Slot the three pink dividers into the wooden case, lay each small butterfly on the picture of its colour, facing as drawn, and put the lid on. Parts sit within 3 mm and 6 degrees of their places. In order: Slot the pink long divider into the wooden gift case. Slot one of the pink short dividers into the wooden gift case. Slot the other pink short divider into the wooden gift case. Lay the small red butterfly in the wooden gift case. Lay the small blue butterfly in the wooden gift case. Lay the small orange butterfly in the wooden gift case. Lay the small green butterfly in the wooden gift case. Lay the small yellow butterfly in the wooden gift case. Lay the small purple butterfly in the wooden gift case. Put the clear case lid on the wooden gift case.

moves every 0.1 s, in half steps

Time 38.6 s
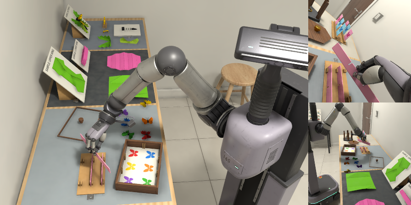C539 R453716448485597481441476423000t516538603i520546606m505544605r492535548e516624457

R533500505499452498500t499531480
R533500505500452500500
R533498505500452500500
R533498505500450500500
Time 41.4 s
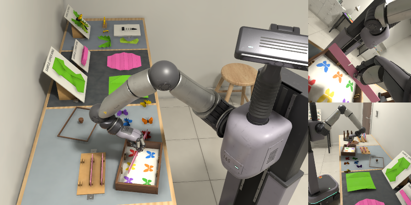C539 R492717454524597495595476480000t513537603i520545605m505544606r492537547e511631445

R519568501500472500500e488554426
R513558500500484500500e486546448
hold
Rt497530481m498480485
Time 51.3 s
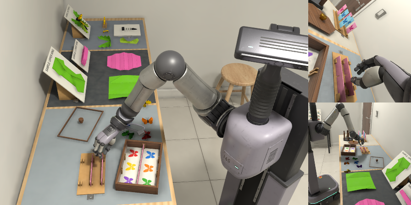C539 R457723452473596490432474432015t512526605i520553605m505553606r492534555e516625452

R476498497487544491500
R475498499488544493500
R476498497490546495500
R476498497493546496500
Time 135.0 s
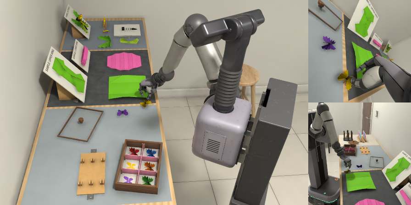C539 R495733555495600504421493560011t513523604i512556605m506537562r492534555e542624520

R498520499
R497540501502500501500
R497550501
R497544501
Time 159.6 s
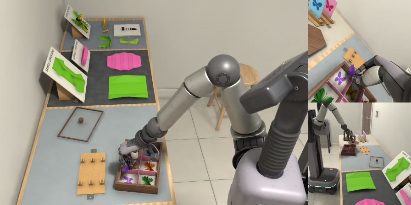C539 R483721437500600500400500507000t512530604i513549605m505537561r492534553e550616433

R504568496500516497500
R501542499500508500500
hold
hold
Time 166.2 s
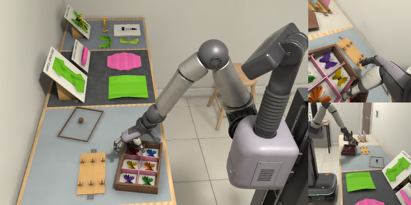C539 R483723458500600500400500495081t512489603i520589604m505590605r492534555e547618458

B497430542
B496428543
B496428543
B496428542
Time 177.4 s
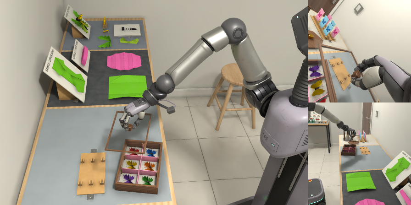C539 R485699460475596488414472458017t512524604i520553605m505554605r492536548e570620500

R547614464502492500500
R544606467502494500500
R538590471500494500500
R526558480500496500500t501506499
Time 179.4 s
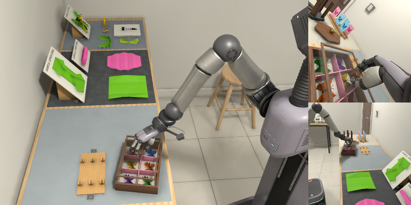C539 R493723454474596488415471455017t513524604i520553605m505554605r492536548e563626481

R504526499
R504522499503502503500
R502514500
R502508500
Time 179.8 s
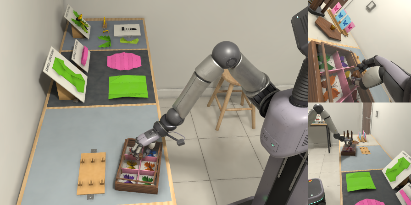C539 R493727454471595490415470457017t514524604i520553605m505554605r492536548e562629476

R504504499
Rt500506499
R505500497
R505498495
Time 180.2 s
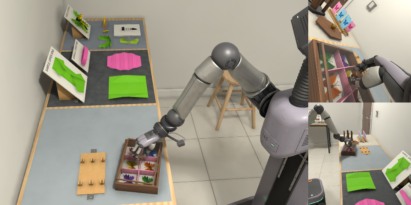C539 R494728454471595490415470457017t513524604i520553605m505554605r492536548e562629475

hold
R505498495
hold
R503500497498500499500
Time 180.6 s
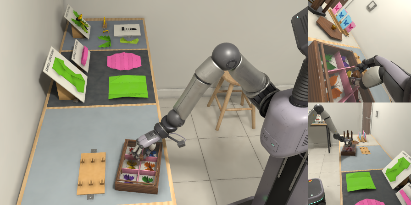C539 R494728453471595490415470457017t513524604i520553605m505554605r492536548e562629475

R502502500497500497500
R500504500495500495500
R498504500
R500502500497500497500
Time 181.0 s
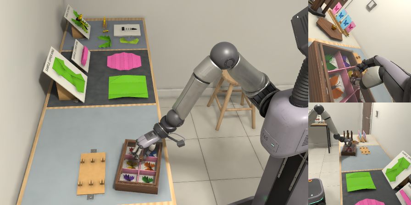C539 R494729453474596488414471458017t513524604i520553605m505554605r492536548e561630477

R500500500
hold
hold
R502498500
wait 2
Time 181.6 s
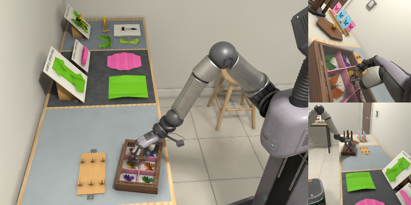C539 R494729453475596488414472458017t513524604i520553605m505554605r492536548e560630478

hold
R502498500
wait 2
R502500500t500503499i500498499m500499499
Rt499500500i500499500m500499500
R502498500t500498500i500502500m500502500
Rt500497500i500503500m500503500
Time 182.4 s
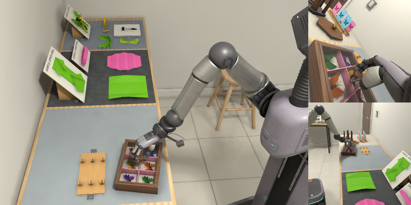C539 R494730453475596488414472458019t512523604i520553605m505555605r492536548e560630478

Rt500497500i500505500m500504500
Rt500497500i500505500m500504500
Ri500504500r500499503
Rr500498505
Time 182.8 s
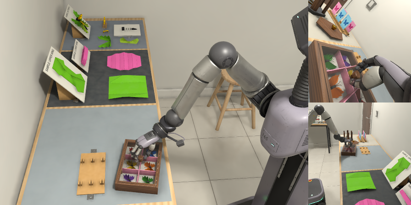C539 R494729453474596488414472458027t512520604i520559605m505559605r492536549e560630478

Rr500498506
hold
R502488500r500500503
R502470500
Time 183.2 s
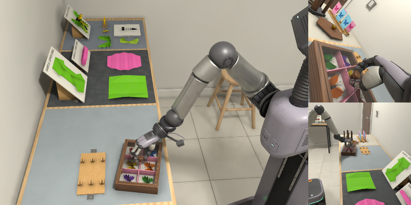C539 R494729453474596488414472458028t512519604i520560605m505560605r492534555e560630478

R502442500
R502416500
R502402500
R502398500
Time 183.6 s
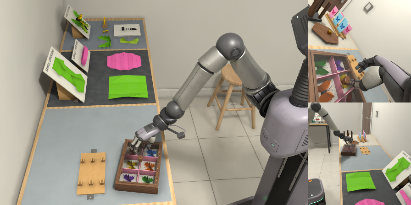C539 R494717453474596488414472458028t512519604i520560605m505560605r492534555e567623483

R502418500
R501450498
hold
hold
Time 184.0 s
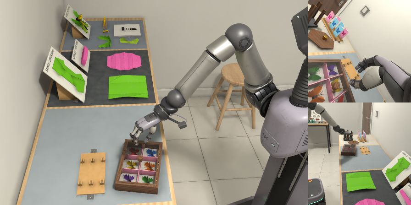C539 R494707454475596488414472458028t512519604i520560605m505560605r492534555e573618488

hold
hold
hold
hold
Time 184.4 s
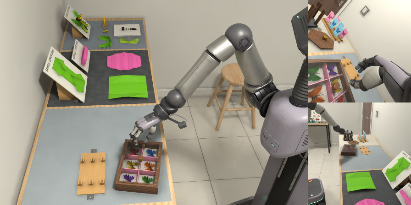C539 R494707453474596488414472458028t512519604i520560605m505560605r492534555e573618488

hold
hold
hold
hold
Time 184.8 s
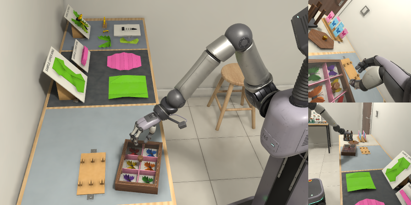C539 R494707453474596488414472458028t512519604i520560605m505560605r492534555e573618488

done
